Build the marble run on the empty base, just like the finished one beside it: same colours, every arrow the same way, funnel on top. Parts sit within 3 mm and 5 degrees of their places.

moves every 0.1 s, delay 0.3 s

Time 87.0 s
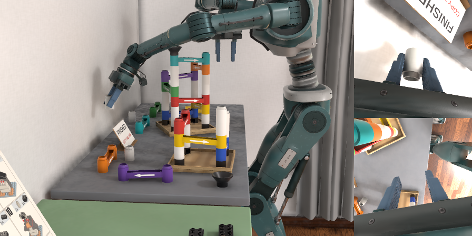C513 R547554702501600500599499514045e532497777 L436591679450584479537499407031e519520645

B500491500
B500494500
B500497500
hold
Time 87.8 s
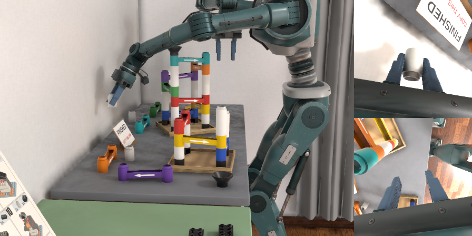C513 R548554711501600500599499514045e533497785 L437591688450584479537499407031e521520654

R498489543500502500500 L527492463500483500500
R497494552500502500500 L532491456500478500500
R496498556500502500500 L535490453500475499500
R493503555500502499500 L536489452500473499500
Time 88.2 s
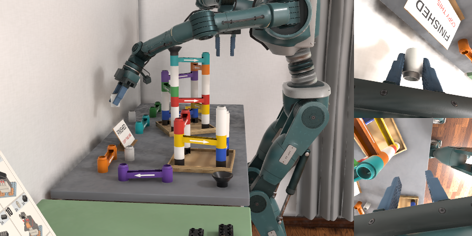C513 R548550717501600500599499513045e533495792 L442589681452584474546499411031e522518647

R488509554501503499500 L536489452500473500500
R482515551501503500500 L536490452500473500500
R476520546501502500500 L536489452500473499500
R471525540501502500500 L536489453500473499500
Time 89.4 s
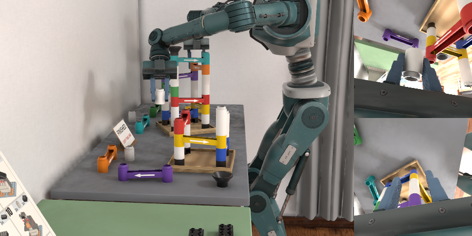C513 R520571773501600499600499502045e554512841 L487576620503584445600500505031e548511611

R463533526500503501500 L512509486500492500500
R463534527500503500500 L505507493499496500500
R463533526500503500500
R463532526
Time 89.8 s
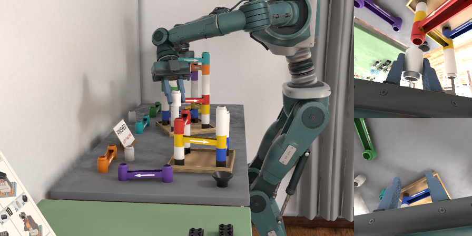C513 R504585785500600499600500498045e554517841 L499576605519584449594499534031e557511605

R463532525500502501500
R467529522500502501500
R472524518500502501500
R478518513
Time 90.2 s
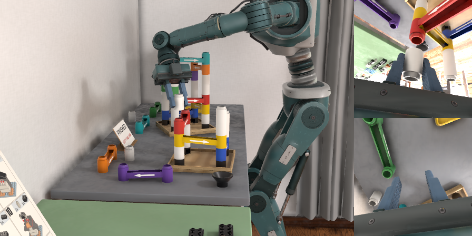C513 R488600797501600499600499494045e550524835 L501578603521584449593500537031e558512605

R485512508
R492506503
hold
hold
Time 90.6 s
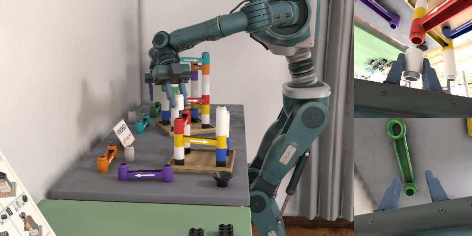C513 R476611806501600499600499491045e544531824 L500578604520584449593500537031e558512605

hold
R498509500500501501500 L501507500
R497519501500502501500 L501514501500500499500
R498526500500503500500 L500515501
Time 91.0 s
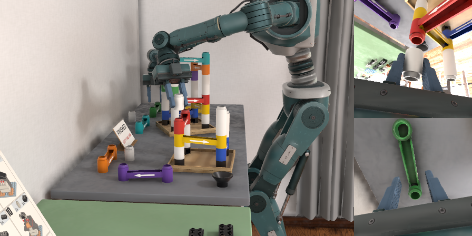C513 R474613806500600499600499491045e543532822 L501578604520584449593500537031e558512605

R498526500500503500500 L500513500
R499521500500502500500 L501509499
R499514500500502501460 L501507500
R500507500500501501460 L500505501
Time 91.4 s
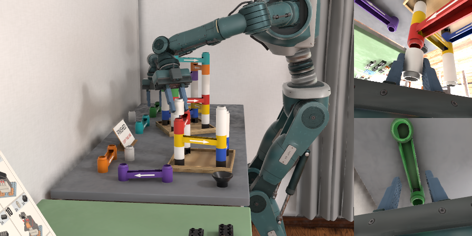C513 R473620807500600499599500488045e543536817 L501582604521583449593499537031e557513606

R500502500500500500460 L500504500
R500500500500500500467 L500504500
L500504500
hold
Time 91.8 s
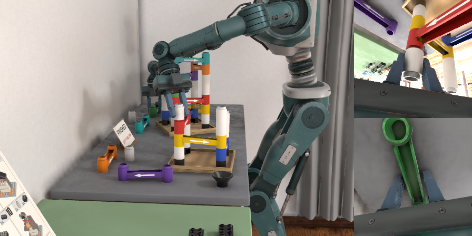C513 R473627806499600498599500486033e542540811 L501585604521583449593499537031e556514606

hold
L500501500500500500514
hold
hold
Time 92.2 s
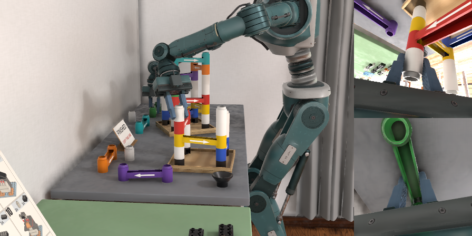C513 R473627806499600498599500486023e542540811 L501587604521583449593499537031e556514606

hold
R500496500 L500495500e499496500
R500488500 L500487500e502492498
R500477501 L500475500501499500500
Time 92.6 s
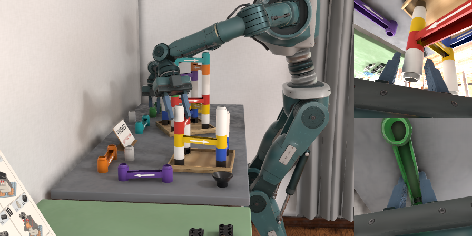C513 R473627806499600498599500486023e542540811 L501587604521583449593499537045e556514606

R500466500 L500462500501497500500
R500457500 L500452504501493501500
R501452500 L501448509502487502500
R501449500 L499452518504482502500
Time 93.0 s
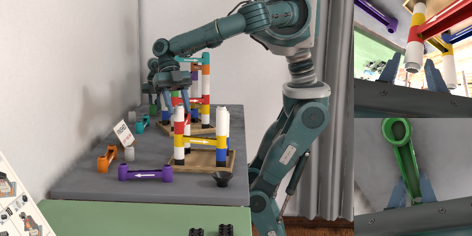C513 R473622807499600498599501486023e543537816 L501581604521583449593499537045e557512606

R500449500 L497464530504479502500
R500449500 L495478542504477503500e482487512
R500451500 L493493551504477503500e479485515
R500454500 L490501557504477504500e477484518
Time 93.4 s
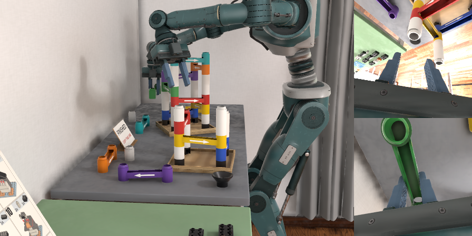C513 R473601807499600499599501486023e544526826 L501560608527586457585500553045e557508605

R500460500 L487505557503478504500e476484521
R500469500 L484503556503478505500e476489522
R500478500 L481502555503477505500
R500487500 L480505550503477505500
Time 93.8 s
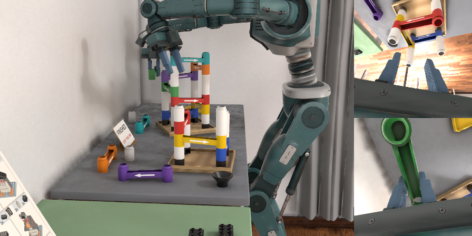C513 R473580807499600499599501486023e545516830 L498555629535590473562500578045e548502612

L481509544502478505500
L486513533501482505500
L492515520501488504500
L496512509501494502500
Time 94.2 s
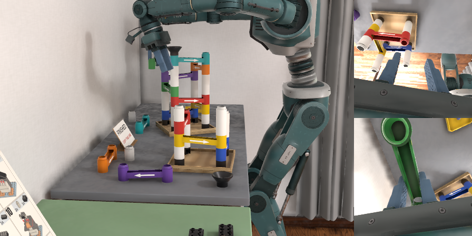C513 R473570807499600499599501486023e545511831 L491556652535593488533500595045e538499622

L499506502500498501500
hold
L500500499
hold
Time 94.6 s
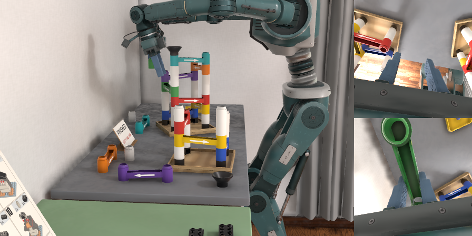C513 R473569807499600498599500486023e545511831 L487561662531595495514500599045e534501626

hold
B500503500
B500508500
B500512500
B500515500
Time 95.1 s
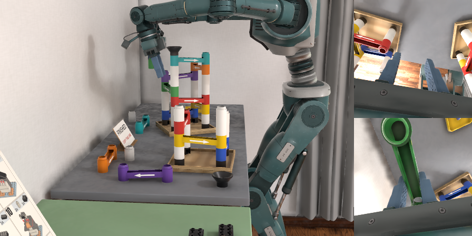C513 R473569807499600499599501486023e545511831 L486562663531595495513501599045e534502626

B500518500
B500522500
B500525500
B500528500
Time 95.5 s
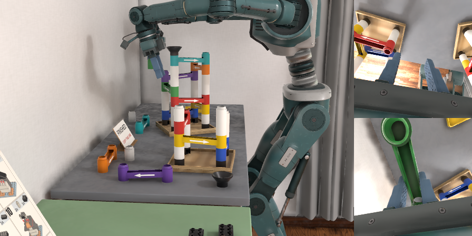C513 R473569802499600499599501486023e545511827 L486562658531595495513501599045e534502621

B500530500
B501533500
B501535500
B500536500
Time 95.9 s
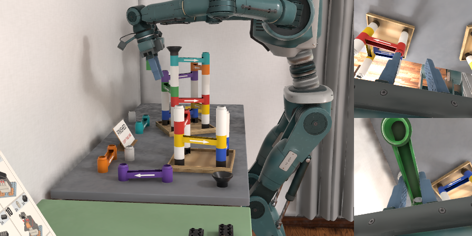C513 R472569793499600498599501486023e544511816 L485562649531595495513501599045e532502611

B500537500
B500539500
B500539500
B500538500
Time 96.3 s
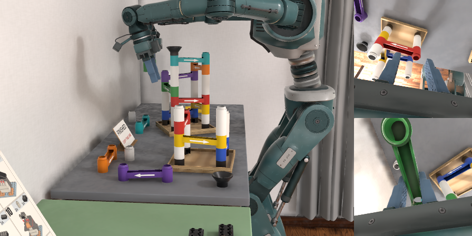C513 R469569777499600499599500486023e541511801 L482562633531595495513501599045e530502596

B500538500
B500537500
B500537500
B501535500
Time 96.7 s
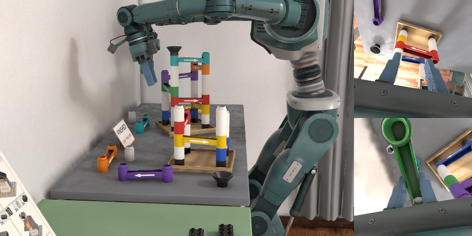C513 R467569760499600499599501486023e539511785 L480562616531595495513501599045e528502579

B501533500
R500500500 B500530500
B500528500
B500524500
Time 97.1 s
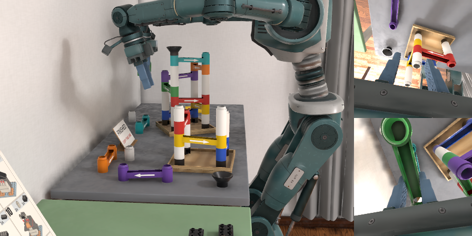C513 R465569744499600499599501486023e537511769 L478562600531595495513501599045e526502564

B500521500
B500518500
B500515500
B500512500
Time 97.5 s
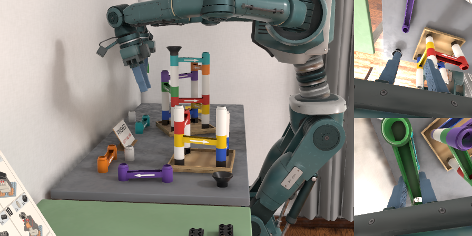C513 R464569733499600499599501486023e536511757 L477562589531595495513501599045e524502551

B500508500
hold
hold
hold
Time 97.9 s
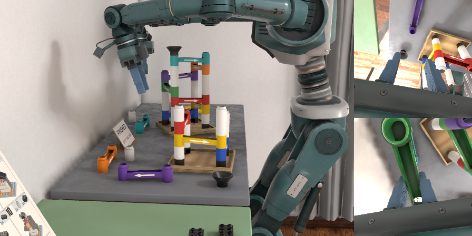C513 R463569726499600499599501486023e535511750 L476562581531595495513501599045e523502545

hold
hold
R500491500500501500500 L500509500
R500481500500502500500 L500519500
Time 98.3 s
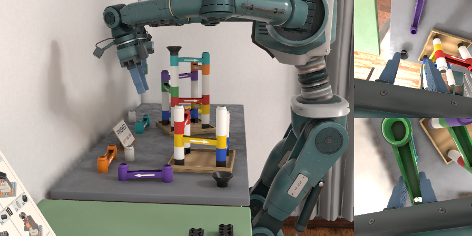C513 R463569725499600498599501486023e535511749 L476562581531595495513501599045e523502544

R500468500500504500500 L500532500
R500459499500506500500 L499542500
R502451497500509500500 L499549500
R505450493500511499500 L500552500
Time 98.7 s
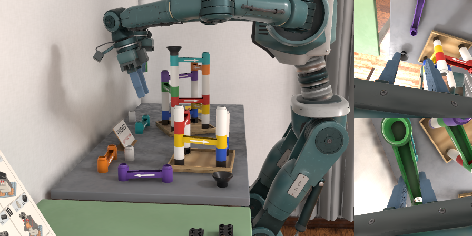C513 R463565725499600498599501485023e535509749 L476566581531595495513501599045e523503544

R510452484500513500500 L500554500
R515458474500514500500 L500553500
R521470466500515499500 L500547501
R526480459500516499500 L499540500
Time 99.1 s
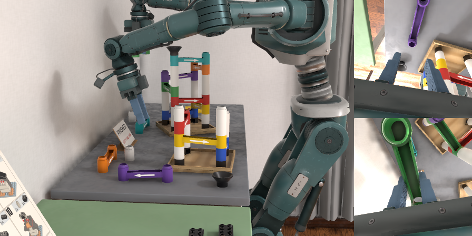C513 R464546724499600499596500473023e535501748 L476587581531595495514500599045e521512546

R528490455500516500500 L499529500
R529496454500515500500 L500520500
R528498454499515499500 L500510500
R528499454499516499500e496492490
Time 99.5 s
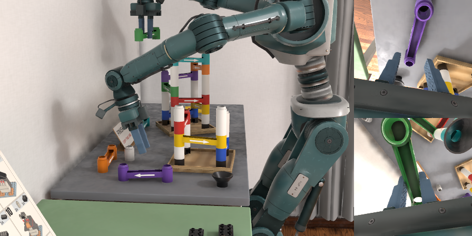C513 R472532710499600499588500452023e536494748 L475607581531595495514500599045e519522551

R529499454500516500500
R529498454500516500500
R529498453499516500500
R528498455499516500500
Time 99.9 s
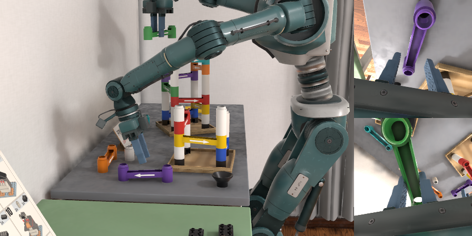C513 R485530690500600499574500433023e535491745 L475613581531595495514500599045e518525553

R528499455500515499500
R528498454500515499500
R528499453500516500500
R528501454499516500500
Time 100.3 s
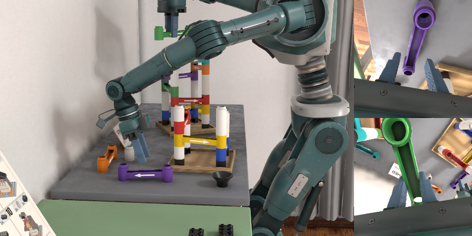C513 R497530670499600499556500417023e531488737 L475613581531595495514500599045e518525553

R528508456499516500500
R526516459500516500500
R521530467500515500500
R515541475499515500500
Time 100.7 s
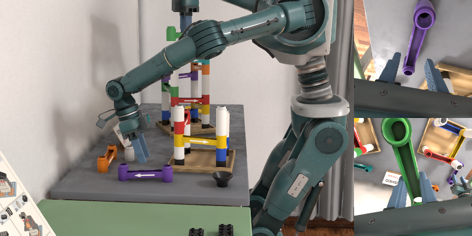C513 R510529650500600500536500407023e528484723 L475613581531595495514500599045e518525553

R509549486499516500500
R504552494500515500500
R501554498500514500500
R500551500500512500500e495521496
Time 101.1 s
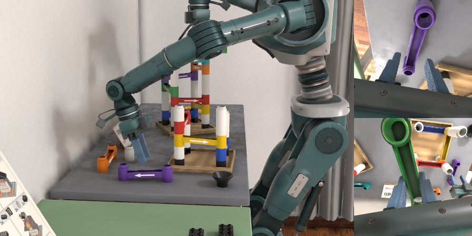C513 R519541635500600500513500401023e525486711 L475613581531595496514500599045e518525553

R500546500499509500500e496520496
R500538500499507500500e497518497
R500529500500505500500e498515497
R500519500500503500500e499509497
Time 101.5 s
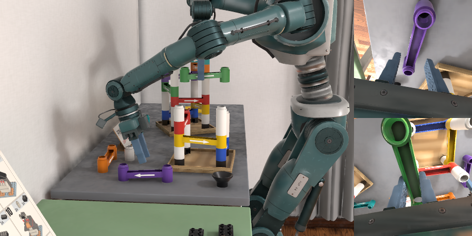C513 R520564634501600500491500400023e522496708 L475613581531595496514500599045e518525553

R500509500
hold
hold
hold
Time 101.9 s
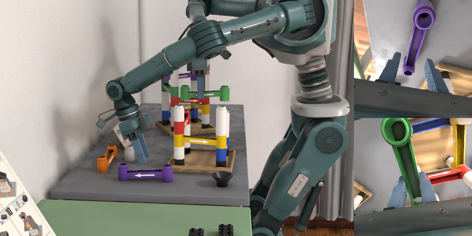C513 R521577633501600500484500401023e521502706 L475613581531595496514500599045e518525553

hold
R500507501 L500510500
R501514501 L500520500
R501516500 L500526501
R501513500 L500526501
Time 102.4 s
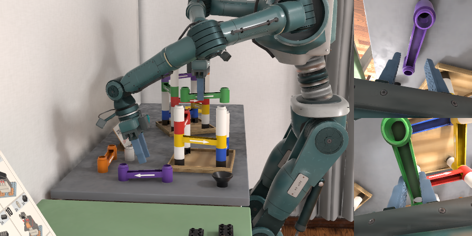C513 R520578633501600499483500401023e521502706 L475613581531595496514500599045e518525553

R500509500 L500521501
R500507500 L500514500500501501460
R500505500 L500507500500501501460
R500504500 L500503499500500500460
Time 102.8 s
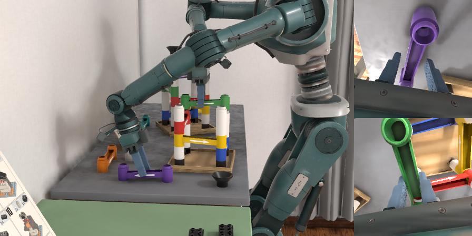C513 R521584634501600499483500401023e521505706 L475624581531595496514500599045e518531557

R500504500 L500501500500500500466
R500503500 L500500500
hold
R500501500
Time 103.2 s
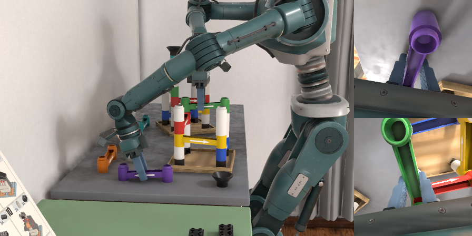C513 R521587634501600499483500401023e521507705 L475626581531595496514500599024e518533559

L500500500
hold
hold
hold
R500501500500500500514
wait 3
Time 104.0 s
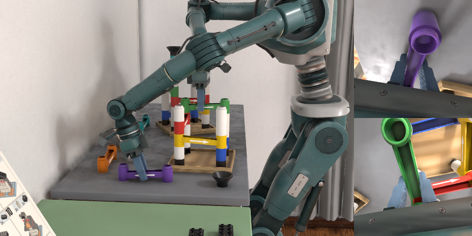C513 R521587634501600499483499401023e521507705 L475626581531595496514500599023e518533559

hold
hold
R500495500 L500495500
R500487500 L500487501
R499479503 L503475503500503500500e499480489
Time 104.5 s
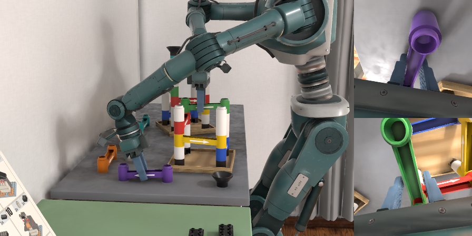C513 R521587634501600499483499401037e521507705 L475626581531595496514500599023e518533559

R498474509 L507463507500507500500
R494474521500500500515 L510453510500513499500
R491480537 L513450513500518499500
R488492545 L515449515500522499500
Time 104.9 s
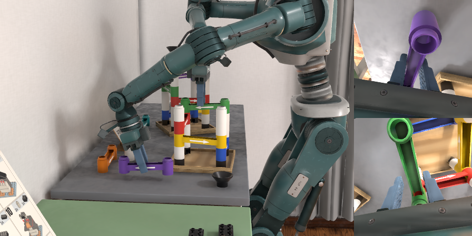C513 R520581635501600499483500401037e521505707 L476619582530595494518500598023e518529556

R488507544 L516449516500525499500
R490525534 L516450516500526499500
R493541524 L517449517500526500500
R496547513 L519451518500526500500
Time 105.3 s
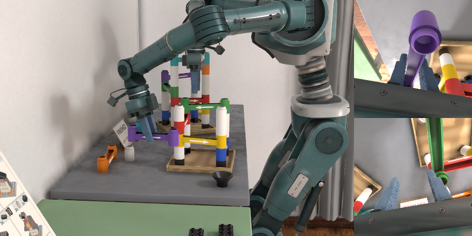C513 R516575650500600499483499401052e523499721 L482597588527595486545500590023e519516549

R499545506e498522496 L523454519500526499500e502475500
R500537502 L530461520500526499500
R500526500 L537469521500526499500
R500514500 L543477522500526499500
